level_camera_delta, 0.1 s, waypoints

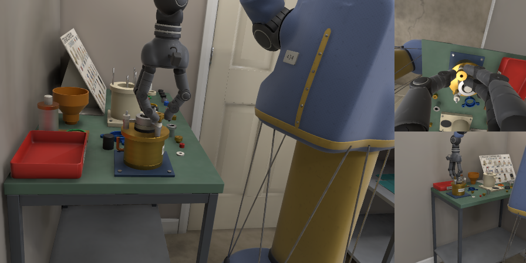R -59 239 794, 1 100 0, -95 1 -32, 13, tips 0 -19 177, 15 16 178, -15 18 177. Camera 400, 4 33 94, 99 -13 0

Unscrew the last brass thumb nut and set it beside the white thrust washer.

R500499501500506500501t500499499i500502500m500501500
